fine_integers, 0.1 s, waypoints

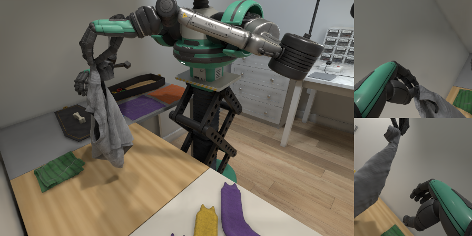R 507 -144 1030, 55 39 -74, 64 38 67, 44, tips 15 18 125, 21 76 126, 4 76 126, -13 76 122, -27 79 110. L 551 81 1207, 44 -35 -83, -65 51 -56, 0, tips 15 -44 122, 21 -57 126, 4 -54 124, -12 -51 122, -28 -53 109. Base. Camera 772 616 1330, -59 -63 -50, -71 70 -5
50723,-14412,103044,12946,23336,9331,4376,1526,1753,12472,2074,7616,12582,432,7642,12550,-1285,7609,12150,-2730,7885,10957,55121,8085,120673,-12107,24998,-7686,0,1521,-4359,12241,2149,-5729,12561,444,-5436,12393,-1212,-5117,12168,-2805,-5290,10939,0,0,0

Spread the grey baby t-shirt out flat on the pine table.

49929,-14511,102100,15763,22339,11532,4433,1549,1700,12473,2070,7649,12581,435,7684,12547,-1282,7645,12150,-2724,7928,10954,53889,7716,120738,-8704,27294,-7689,0,1702,-5459,11835,2048,-4669,12169,376,-5259,12309,-1214,-5202,12169,-2790,-5383,10941,14,46,4
